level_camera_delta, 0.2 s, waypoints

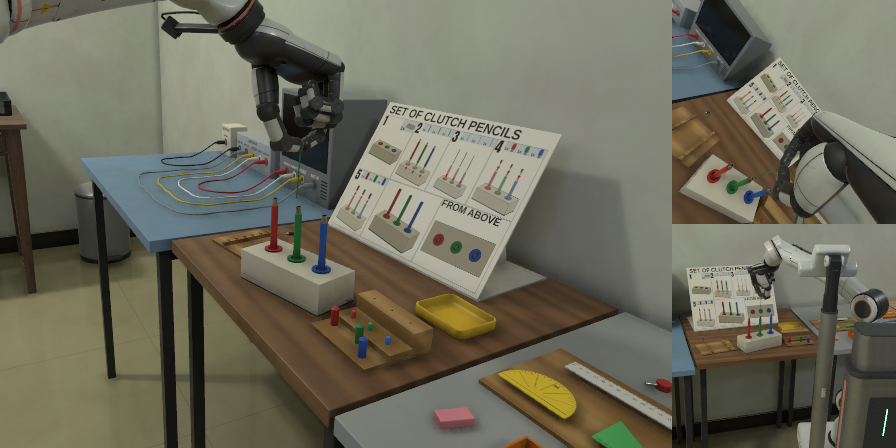R -35 163 809, 23 97 -7, 71 -12 69, 0, tips 25 56 154, 26 75 157, 9 63 95, -14 59 84, -31 58 76. Camera 388, 2 32 95, 100 -6 0

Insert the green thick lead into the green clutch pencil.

R500504500t501503499i500498499m500500500r500500500l500500500
